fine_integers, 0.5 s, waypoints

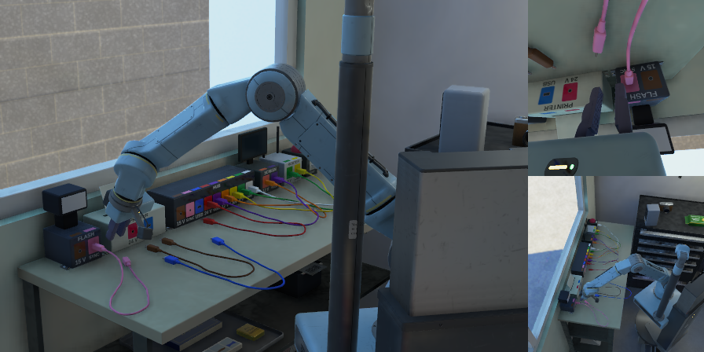R 359 581 68, 33 32 -89, -70 71 0, 20. Base. Camera -1134 526 651, 94 -17 -29, -18 -98 1
35888,58123,6804,-10166,24919,2446,1956,0,0,0

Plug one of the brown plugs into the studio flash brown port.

39460,49151,5647,-11358,26617,1493,2015,0,-2,0
